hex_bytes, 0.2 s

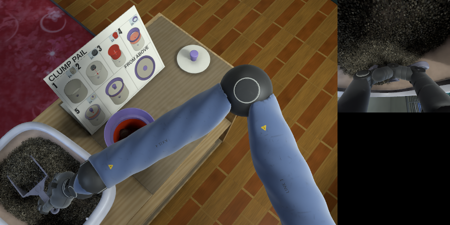R -400 1083 174, -63 78 4, -13 -6 -99, 0, tips 0 -1 164, 15 -24 119, -15 33 179. Base. Camera 1173, 0 92 40, 100 0 0

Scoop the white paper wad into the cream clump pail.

76C82D6B082275F77AFFF800800800800800800800800800800800800
